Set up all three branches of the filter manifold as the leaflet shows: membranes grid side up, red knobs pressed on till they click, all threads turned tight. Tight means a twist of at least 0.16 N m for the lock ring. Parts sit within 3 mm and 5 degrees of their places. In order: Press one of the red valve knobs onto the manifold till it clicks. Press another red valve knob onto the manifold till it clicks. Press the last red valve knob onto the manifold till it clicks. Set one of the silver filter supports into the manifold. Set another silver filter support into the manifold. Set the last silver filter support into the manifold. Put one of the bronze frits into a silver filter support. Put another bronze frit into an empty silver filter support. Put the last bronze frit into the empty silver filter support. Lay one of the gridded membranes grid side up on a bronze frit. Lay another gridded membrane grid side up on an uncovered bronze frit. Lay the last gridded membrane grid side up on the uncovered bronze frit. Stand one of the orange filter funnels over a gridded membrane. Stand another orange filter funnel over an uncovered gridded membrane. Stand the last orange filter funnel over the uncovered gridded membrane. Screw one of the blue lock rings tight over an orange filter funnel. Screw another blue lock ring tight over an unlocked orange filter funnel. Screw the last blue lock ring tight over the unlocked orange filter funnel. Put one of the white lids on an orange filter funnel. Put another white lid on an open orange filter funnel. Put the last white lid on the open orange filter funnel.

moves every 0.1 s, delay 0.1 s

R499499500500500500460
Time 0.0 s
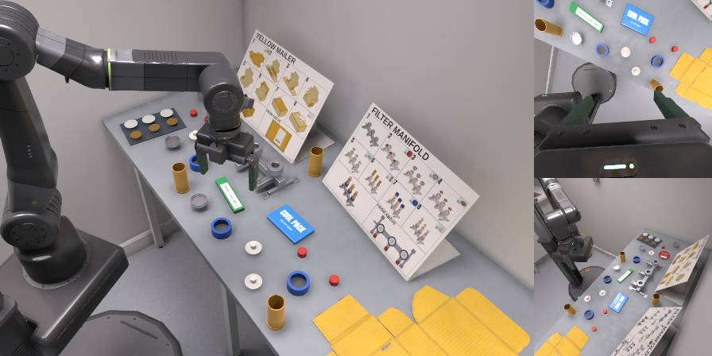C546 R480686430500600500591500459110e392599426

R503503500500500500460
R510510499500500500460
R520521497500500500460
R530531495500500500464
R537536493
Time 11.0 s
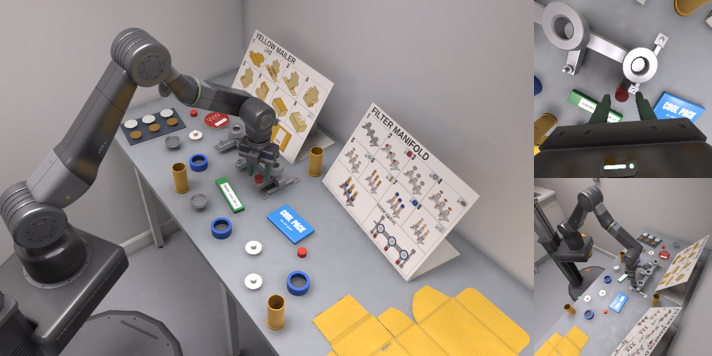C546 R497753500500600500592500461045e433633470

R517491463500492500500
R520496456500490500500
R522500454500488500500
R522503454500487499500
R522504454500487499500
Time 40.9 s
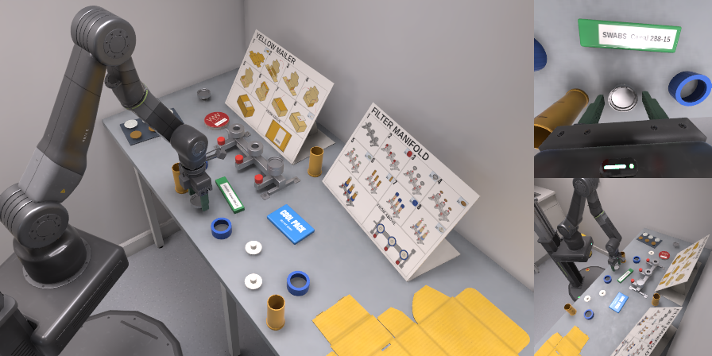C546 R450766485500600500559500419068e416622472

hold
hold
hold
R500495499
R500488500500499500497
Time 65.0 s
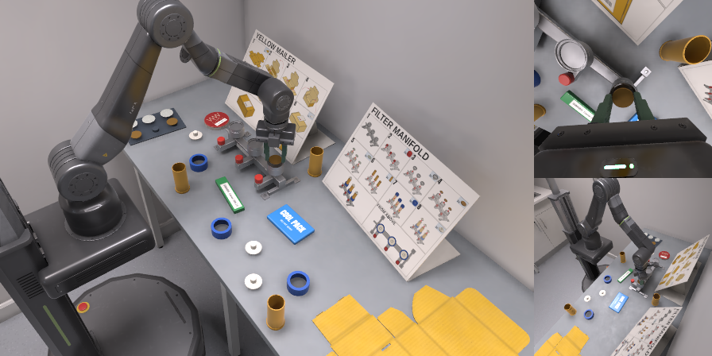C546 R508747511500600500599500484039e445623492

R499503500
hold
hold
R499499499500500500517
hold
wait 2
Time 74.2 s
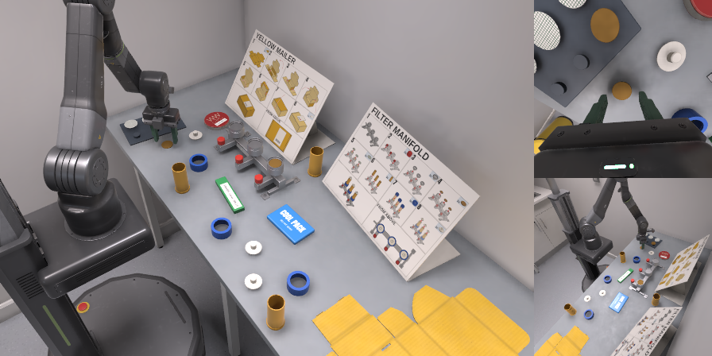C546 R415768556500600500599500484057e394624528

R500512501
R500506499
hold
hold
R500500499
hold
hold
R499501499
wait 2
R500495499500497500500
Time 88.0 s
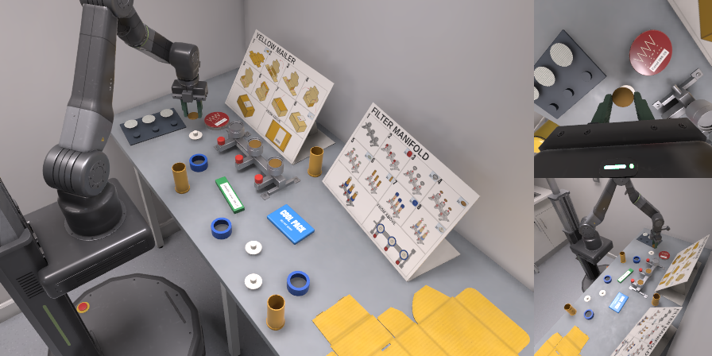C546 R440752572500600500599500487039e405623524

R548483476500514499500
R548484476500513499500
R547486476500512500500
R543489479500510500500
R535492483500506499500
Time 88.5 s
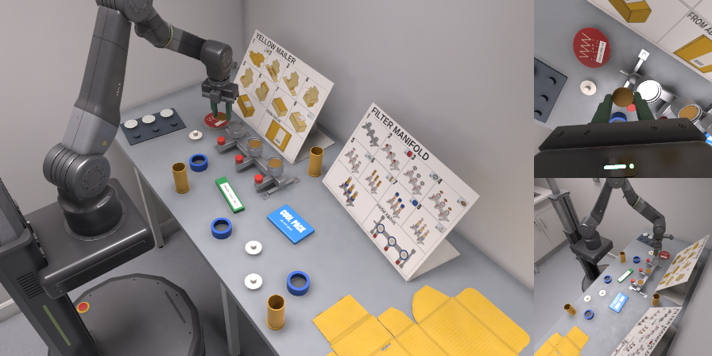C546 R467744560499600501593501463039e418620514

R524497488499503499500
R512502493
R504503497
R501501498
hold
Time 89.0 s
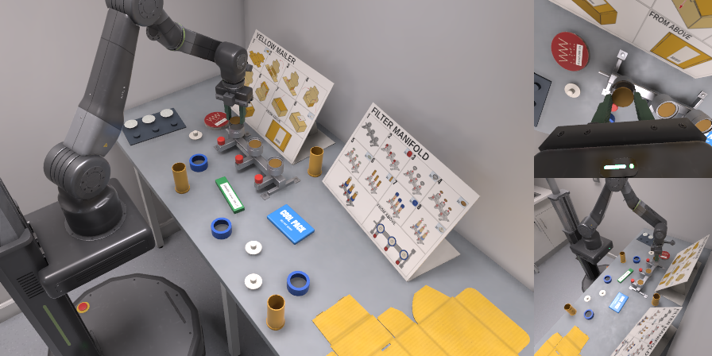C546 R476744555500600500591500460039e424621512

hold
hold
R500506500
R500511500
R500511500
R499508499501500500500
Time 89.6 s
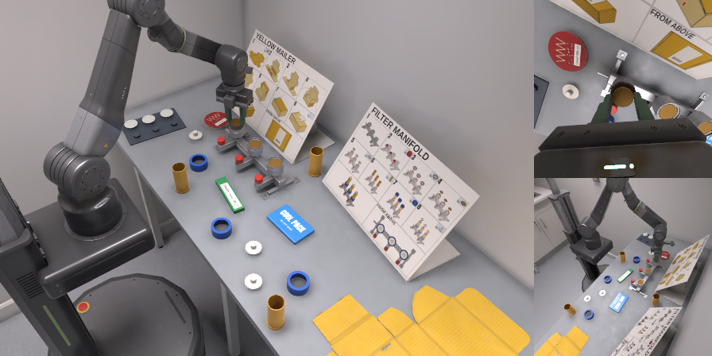C546 R476746556500600499591500460039e425622513

R499504499
hold
hold
hold
R500499499500500500519
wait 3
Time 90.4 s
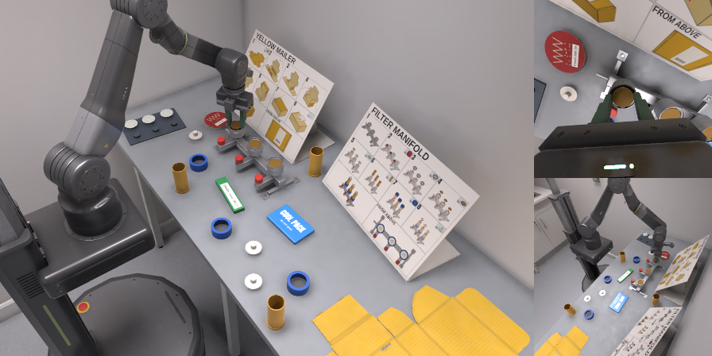C546 R476749556500600500591500460039e426623514

hold
hold
R497496500
R494489502
R484487508
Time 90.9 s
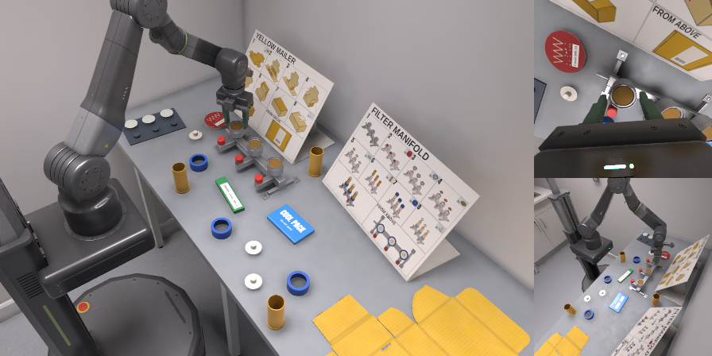C546 R476748556500600500591500460058e426623514

R469492518
R458498525
R454503527
R453506528
R453508528
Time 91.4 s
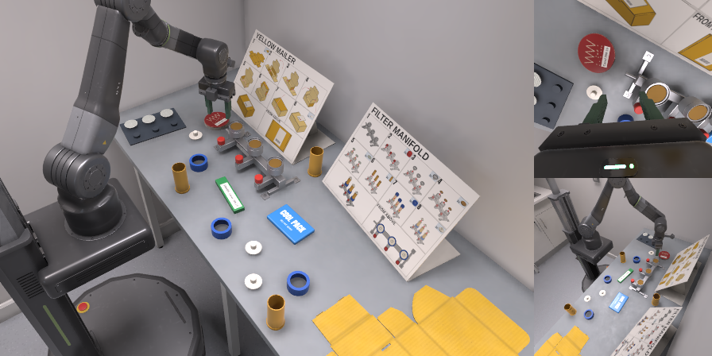C546 R459745566500600500591500460058e415621517

R454509527
R454509527
R454510528
R454510527
R454511526
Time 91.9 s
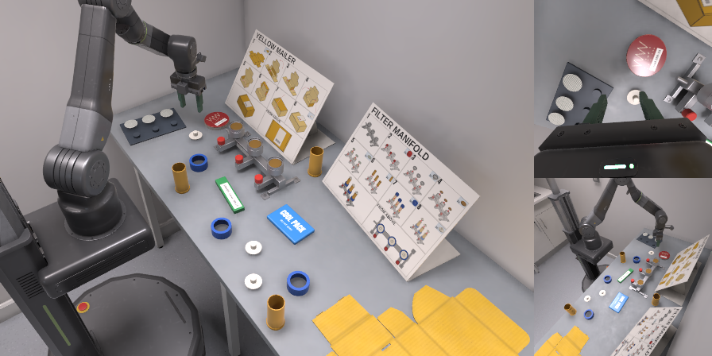C546 R431752583500600500591500460058e399625529

R455514526
R460517523
R469519518
R480517511
R491512505
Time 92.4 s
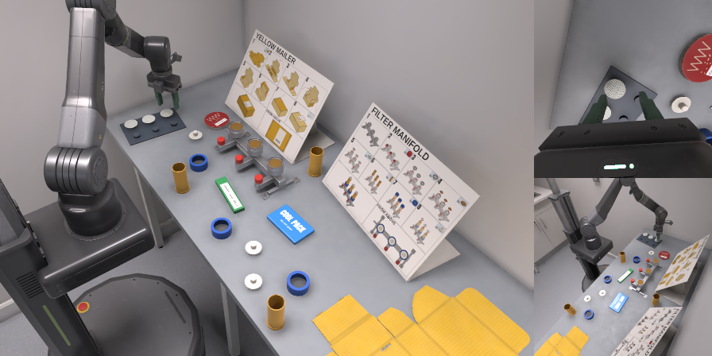C546 R410761596500600500591500459058e389634538

R497507501
R500502499
hold
hold
hold
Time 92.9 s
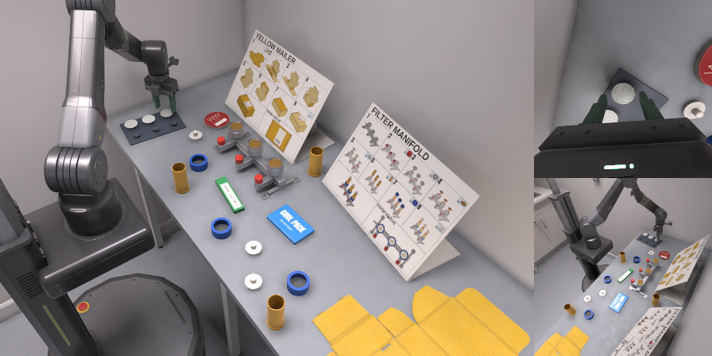C546 R409763597500600500591500460058e389635539

R500505498
R500510498
R500510499
R500506499
R500503498
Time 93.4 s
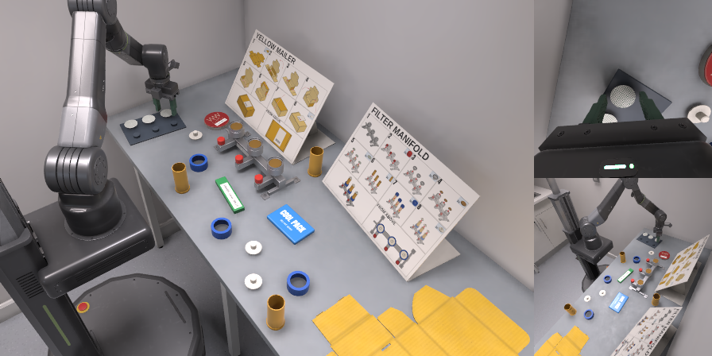C546 R409768597500600500591500460058e389637541

hold
hold
hold
R499499499500501500487
hold
hold
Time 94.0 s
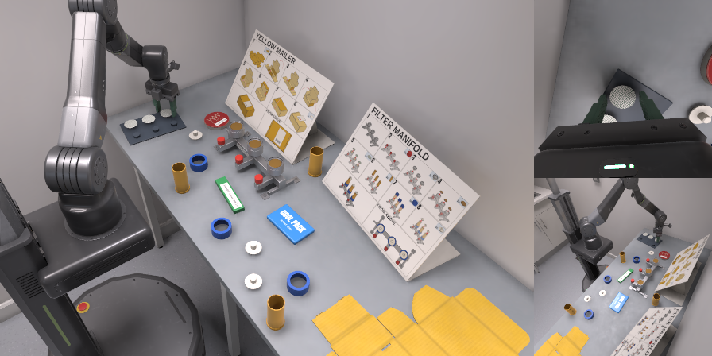C546 R408768596500600500591500459058e389637541

hold
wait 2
R502495498
R504487497
R513479491
R527475482
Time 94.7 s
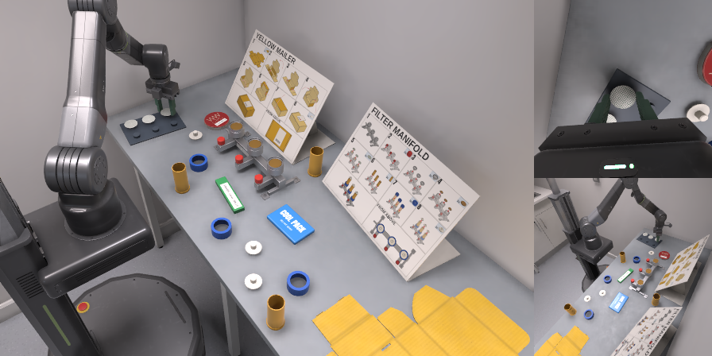C546 R409766596500600500591500459046e389636540

R538476475
R544479472
R545483472
R545485471
R545485471
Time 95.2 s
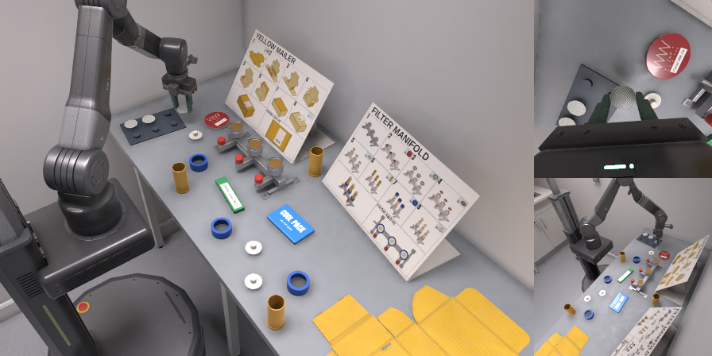C546 R432754582500600500591500459046e403625527

R546485470
R546486471
R546486471
R545487471
R545488471
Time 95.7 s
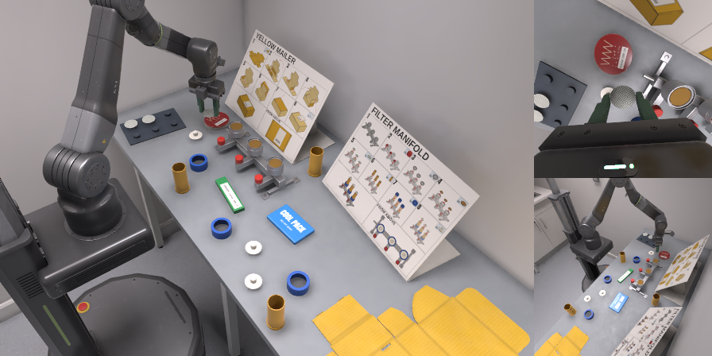C546 R457746567500600500591500459046e416621517

R541490473
R534494478
R523499485
R511503492
R504503496
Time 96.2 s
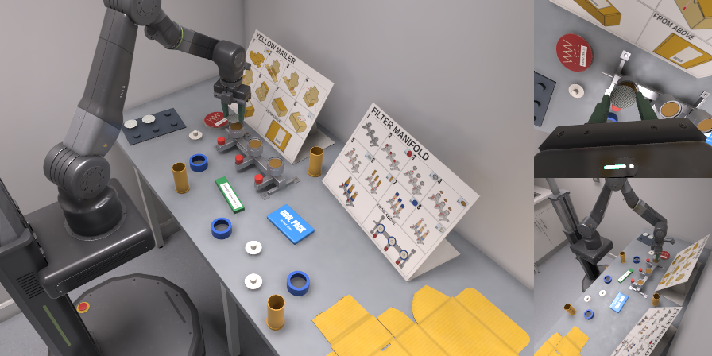C546 R475743556500600500591500459046e424621512

hold
hold
hold
hold
R499505500
R499511500
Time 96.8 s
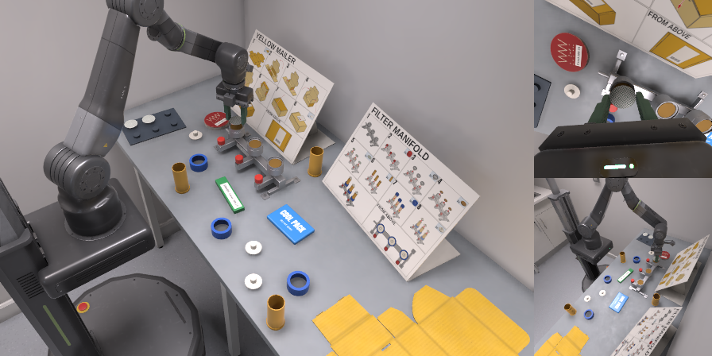C546 R476744556500600500591500459046e425621512

R499511499
R499508499
hold
hold
hold
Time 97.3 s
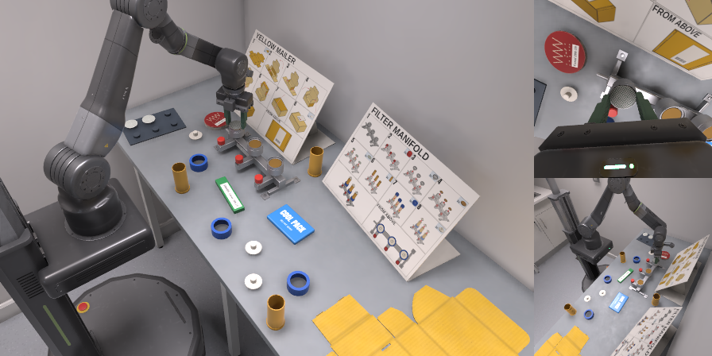C546 R476749556500600500591500459046e426623514

R500499499500500500512
hold
hold
hold
R498496500
R494490501
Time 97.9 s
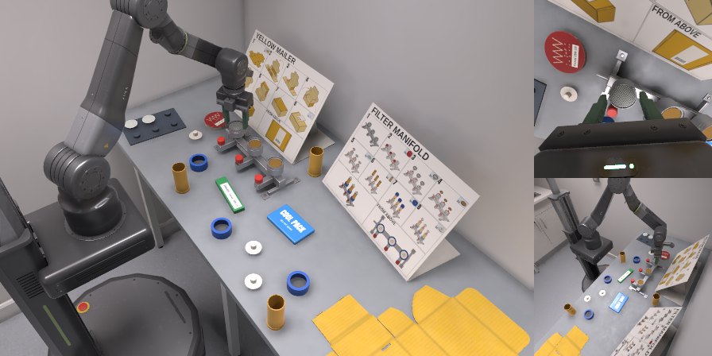C546 R476749556500600500591500459058e426623514

R483487505
R468490511
R456496517
R451502519
R449505519
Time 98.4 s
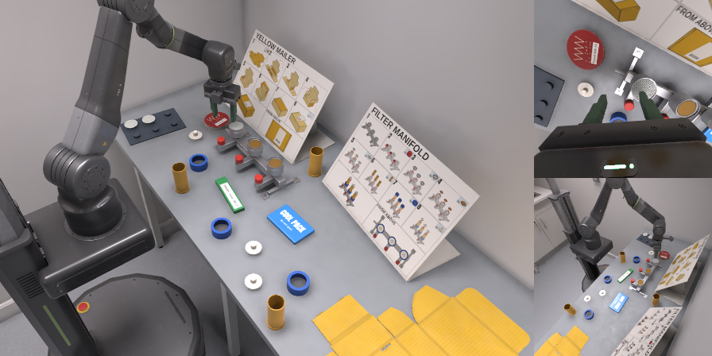C546 R461745562500600500591500459058e415619516

R450506519
R450507518
R450508518
R450508518
R451508518501499500500
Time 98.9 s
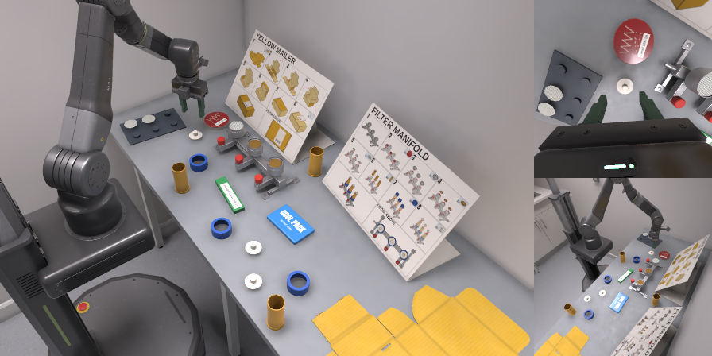C546 R433749572500600499591499459058e400620522

R451509518
R450509518
R451510518
R452513518
R458516515
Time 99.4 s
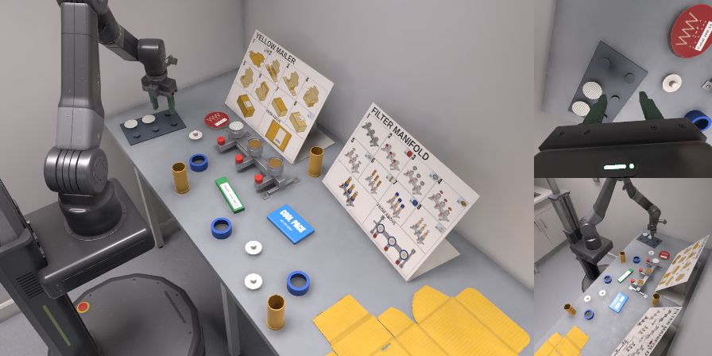C546 R406755583501600500591499459058e385624529

R468518512
R480516507
R491512503
R498507500
hold
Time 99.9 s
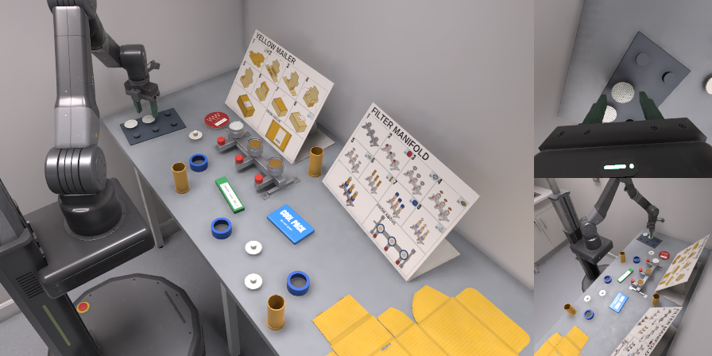C546 R393763588501600500591499459058e380629534

R500500499
hold
hold
R500504498
R500510498
R500510499
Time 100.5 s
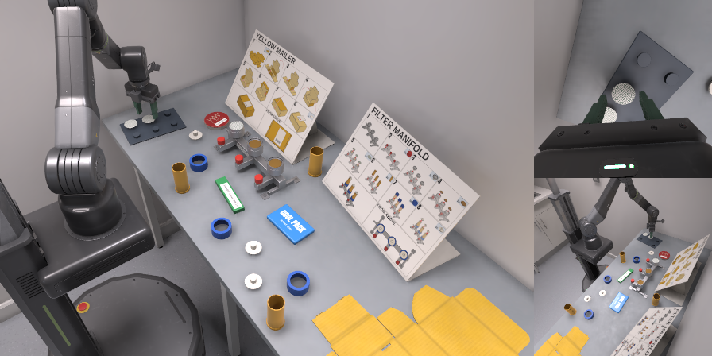C546 R393764587500600500591500459058e380630535

R500507499
hold
R500501499
hold
hold
R500499499500500500487
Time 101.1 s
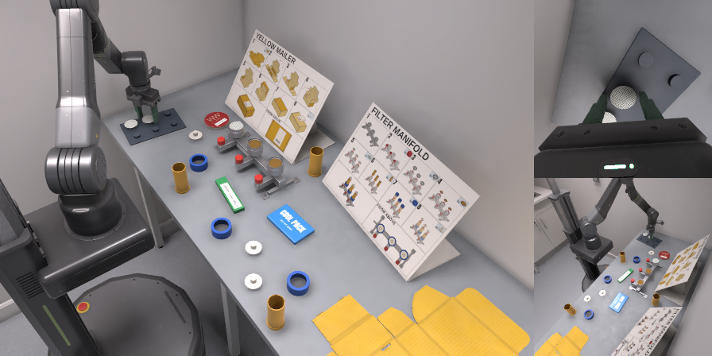C546 R393768587500600500591500459058e380633537

hold
hold
hold
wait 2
R500497499
R501490498500501500500
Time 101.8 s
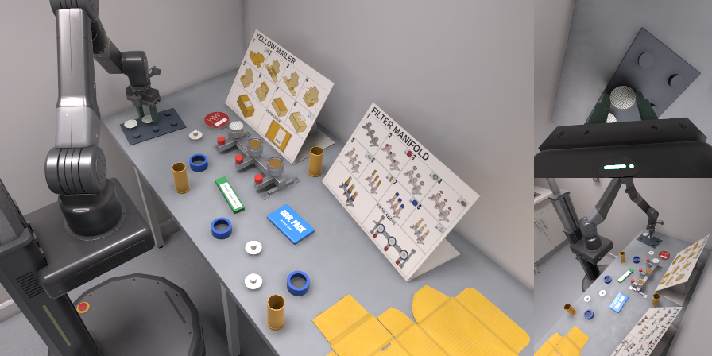C546 R393768587500600500591500459046e380633537

R505481496
R517473490500503500500
R530470483500505500500
R540474477500506501500
R544481474500507500500
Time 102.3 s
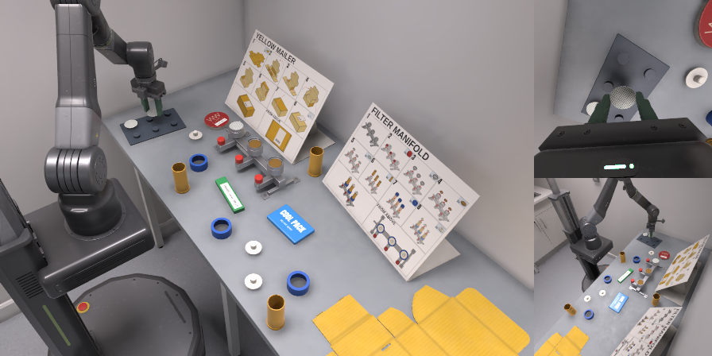C546 R403756582500600500589500454046e384625530

R546487473500507500500
R547490473500507500500
R548492473500508500500
R548492473500508499500
R547492473500508499500
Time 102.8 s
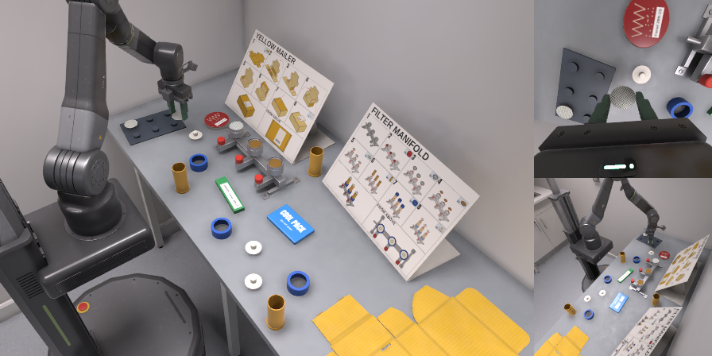C546 R429750568499600501582501442046e399618520

R547493472500509499500
R548493472499509500500
R548492472499508500500
R547492473500508499500
R547492473500508499500
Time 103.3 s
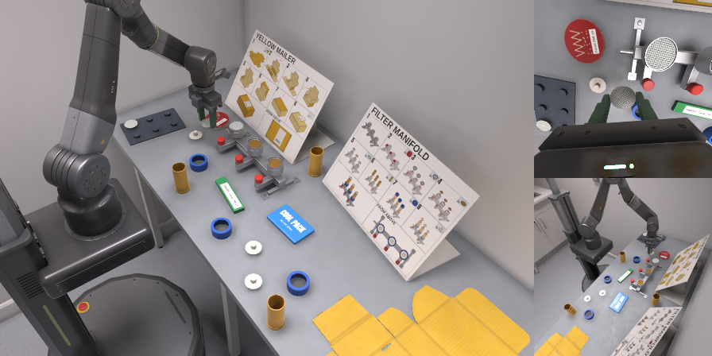C546 R455746554499600500571501430046e413616512

R547492473500507500500
R547493472500507500500
R547494472500507499500
R545495474500506499500
R537498478500504499500
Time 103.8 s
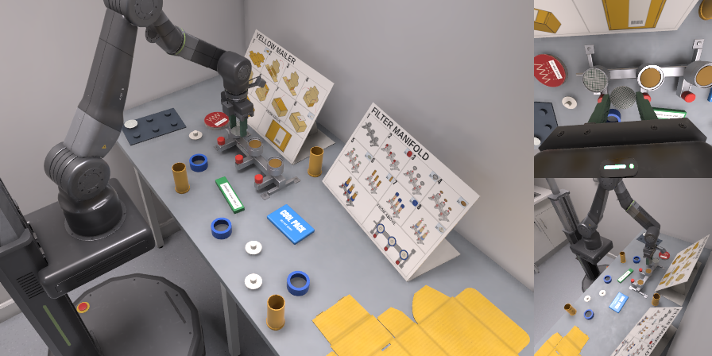C546 R483742538500600501560501420046e429618503

R528501483
R517503490499501500500
R507504496
R502502499
hold
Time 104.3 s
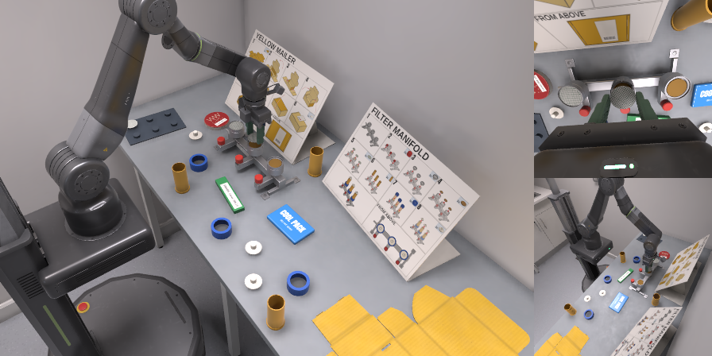C546 R492744533499600500559500419046e434620502

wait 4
R498500500
hold
hold
hold
R500505500
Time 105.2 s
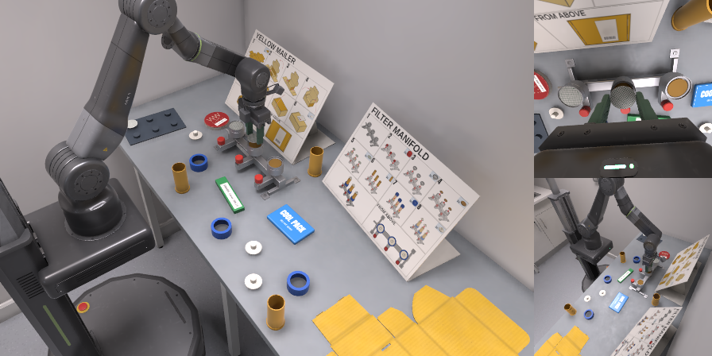C546 R492744534500600500559500419046e434620502

R500511500
R500511499
R499507499
R499503499
hold
